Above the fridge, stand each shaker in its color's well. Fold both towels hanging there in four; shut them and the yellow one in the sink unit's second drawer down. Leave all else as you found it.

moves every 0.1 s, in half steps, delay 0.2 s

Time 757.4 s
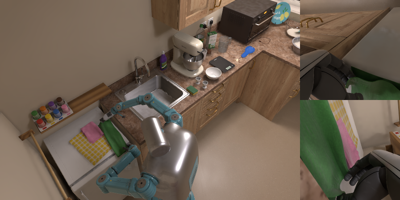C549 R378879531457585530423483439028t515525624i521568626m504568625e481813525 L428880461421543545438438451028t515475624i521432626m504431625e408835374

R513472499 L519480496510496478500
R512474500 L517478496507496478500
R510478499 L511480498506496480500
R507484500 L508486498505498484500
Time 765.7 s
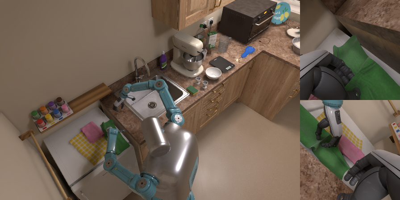C549 R413853539492599511417500445028t515525624i521568626m504568625e502788535 L397884492499600501557501418018t517465621i521435624m504430624e417828399

Lt499514502i500492501m500496501
L498508499t499513502i500492502m500496501
L498508499t499511502i500493502
L499508497498500499500t500506501i500496501m500500501
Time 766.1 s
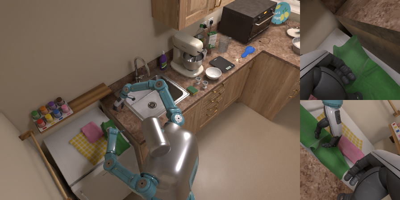C549 R413853539492599511417500445028t515525624i521568626m504568625e502788535 L397884492499600501557501418030t515474623i521430624m504428624e417828399

L499508497t500504501
Lt500498500i500502500m500503500
Lt501494500i500503500m500501500
Lt501486498i500508499m500503499
L498506499t502479495i500512497m500506498
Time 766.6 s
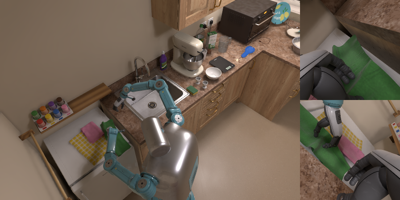C549 R413853539492599511417500445028t515525624i521568626m504568625e502788535 L397884492500600500557501418037t515480624i521428625m504427625e417828399

L498506499t502481495i500512497m500507498
Li500508498m500506499
L501506498t500496499
Lt500502501i500502500m500501501
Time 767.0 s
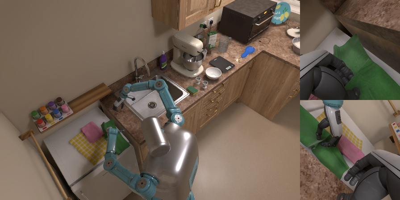C549 R413853539492599511417500445028t515525624i521568626m504568625e502788535 L397884492500600500557500418011t516461621i521439623m504433623e418828399

Lt500504502i500500501
L498506499t500505502i500499501
Lt500504502
Lt500505501i500497501m500499501
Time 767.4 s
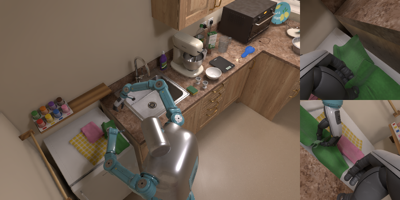C549 R413853539492599511417500445028t515525624i521568626m504568625e502788535 L397884492500600500557501418009t516461621i521440623m504436624e418828399

Lt499506502i500496502m500500502
Lt500501501i500497501m500499501
Lt500496499i500501500m501500500
Lt501493499m500501500
Lt501492498i500504499m500502500
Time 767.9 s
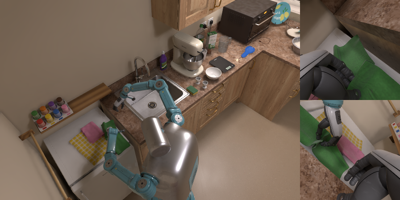C549 R413853539492599511417500445028t515525624i521568626m504568625e502788535 L397884492500600500557501418013t515466624i521439624m504436625e418828399

Lt501489496i500507498m500503499
Lt501487495i499509497m500504498
Lm500504499
hold
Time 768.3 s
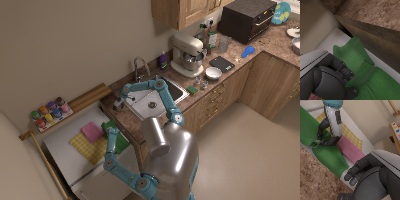C549 R413853539492599511417500445028t515525624i521568626m504568625e502788535 L397884492500600500557501418004t516459622i521442624m504438624e418828399

hold
Lt502489496m500503499
Li500508498
hold
Li500509497
Lt502488496m500503499
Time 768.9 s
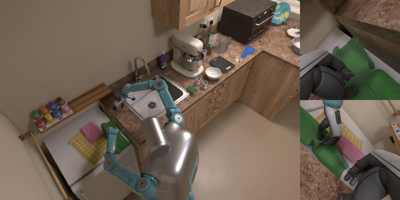C549 R413853539492599511417500445028t515525624i521568626m504568625e502788535 L397884492500600500557501418002t515458622i521442624m504440624e418828399

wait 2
Lm500504499
L500500500500500500500
L500498500t502488495i499510497
L498494499e494488501
L498486499t502487495e491480499
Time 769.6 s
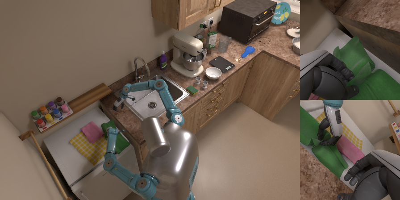C549 R413853539492599511417500445028t515525624i521568626m504568625e502788535 L397884492500600501557501418002t515458622i521442624m504441624e417828399

L500476500498500499500m501504499e491478499
L500472500e493480500
L500472500
L498472499i500510496
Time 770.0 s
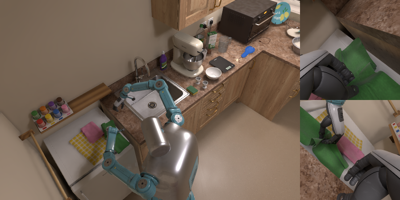C549 R413853539492599511417500445028t515525624i521568626m504568625e502788535 L397880492500600500557500418001t515458622i520443624m504442624e416825399

L498474499
L500476500
L500480500
L500486500t502486494
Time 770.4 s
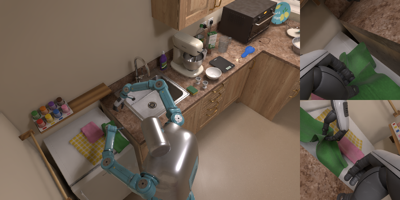C549 R413853539492599511417500445028t515525624i521568626m504568625e502788535 L397875492500600500557500418001t515458623i521443624m505442624e415822399

L500490500
hold
hold
hold
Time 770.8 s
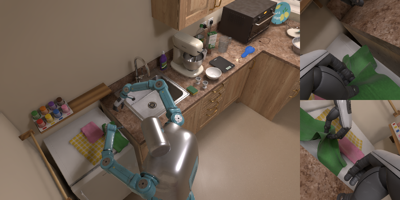C549 R413853539492599511417500445028t515525624i521568626m504568625e502788535 L397872492500600500557500418001t515458623i521443624m505442624e414820398

L500492500
L500482500
L500468500e493472500
L500458500e489460498
L501454498e491462499
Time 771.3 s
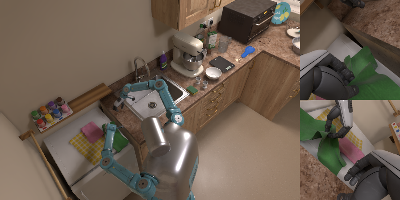C549 R413853539492599511417500445028t515525624i521568626m504568625e502788535 L397870492500600500557500418001t515458623i521443624m505442624e414819398

L501454498
L498454499
L498454499
L500454500e496466500
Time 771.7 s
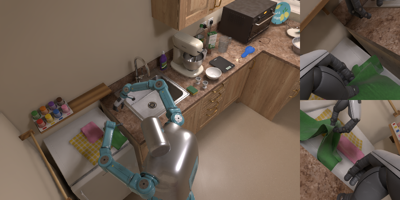C549 R413853539492599511417500445028t515525624i521568626m504568625e502788535 L397860491500600500557500418001t515458623i521443624m505442624e412812398

L501454498e496456500
L498454499e498460499
L498454499
L500454500
